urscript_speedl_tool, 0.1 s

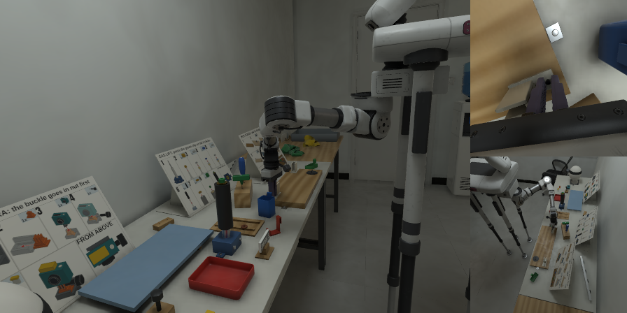R 133 471 1236, 0 100 0, -57 0 -82, 11. Base. Camera 517, -2 23 97, 100 7 0

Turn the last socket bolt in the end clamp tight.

speedl(in_tool([0.000, 0.000, 0.000, -0.01, -0.01, -1.94]), a=5)
rq_move(230)
set_base([0.000, 0.000, 0.00])
